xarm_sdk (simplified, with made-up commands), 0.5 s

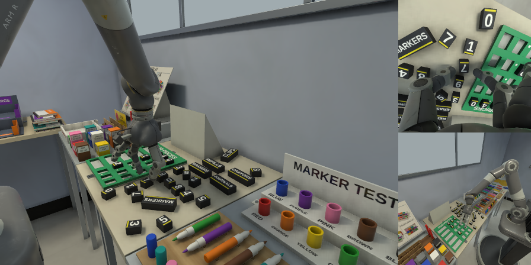R 484 181 905, -1 8 -100, -15 99 8, 39, tips 0 -33 176, 30 125 156, 0 30 179, -30 121 160. Base. Camera 152 -437 1253, 64 70 -32, 73 -68 -3
arm.set_servo_cartesian([483.9, 181.2, 904.5, 175.5, -0.1, -171.5])
arm.set_gripper_position(218)
arm.move_thumb(0.0, -32.5, 175.8)
arm.move_index(30.3, 124.7, 156.5)
arm.move_middle(0.0, 29.8, 178.6)
arm.move_ring(-30.3, 121.2, 160.1)
base.move(0.0, 0.0, 0.0)

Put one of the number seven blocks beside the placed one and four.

arm.set_servo_cartesian([483.3, 181.5, 888.4, 175.6, 0.0, -171.4])
arm.set_gripper_position(146)
arm.move_thumb(0.0, -26.1, 175.8)
arm.move_index(30.3, 124.0, 156.8)
arm.move_middle(0.0, 22.0, 178.3)
arm.move_ring(-30.3, 125.2, 157.1)
